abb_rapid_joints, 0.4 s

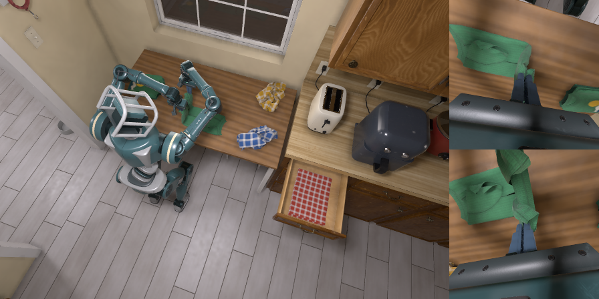R joints 107 25 -96 80 -71 97 -124, 497 -109 989, -9 0 -100, 1 100 0, 2. L joints 117 -3 -94 96 -75 83 -82, 353 -107 989, 21 0 -98, 0 100 0, 4. Torso joints 312. Base. Camera -405 -623 2278, 41 12 -91, 31 -95 2
T_ROB_R: MoveAbsJ [107.0,25.0,-96.0,80.0,-70.7,97.0,-124.3], vmax, fine, tool0;
T_ROB_R: g_MoveTo 2.0;
T_ROB_L: MoveAbsJ [117.1,-3.2,-94.5,96.0,-75.4,83.2,-82.2], vmax, fine, tool0;
T_ROB_L: g_MoveTo 3.8;
Set_torso [312.2];
Set_base [0.0,0.0,0.0];

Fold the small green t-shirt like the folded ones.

T_ROB_R: MoveAbsJ [107.0,25.0,-96.0,79.8,-70.7,97.0,-124.4], vmax, fine, tool0;
T_ROB_R: g_MoveTo 0.0;
T_ROB_L: MoveAbsJ [117.1,-3.2,-94.5,96.2,-75.4,83.1,-82.2], vmax, fine, tool0;
T_ROB_L: g_MoveTo 5.9;
